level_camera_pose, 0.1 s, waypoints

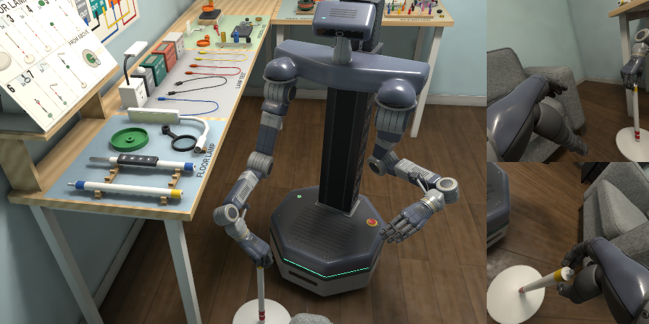R 3 1174 960, 0 100 0, 90 0 -43, 27, tips 14 26 124, 24 68 125, 6 68 125, -10 41 66, -22 40 58. L 432 1008 935, -63 77 -7, 54 50 68, 96, tips 15 12 123, 21 -106 124, 4 -106 125, -13 -107 122, -28 -104 102. Base. Camera 1604, -3 60 80, 100 5 0
R501793490500600500590500457027t500500500i500500500m500500500r500500500l500500500 L608752484437577493554550568096t500500500i500500500m500500500r500500500l500500500 B500500500

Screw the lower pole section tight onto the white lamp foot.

R501793490500600500591500458027m500499500r500500499l500500501
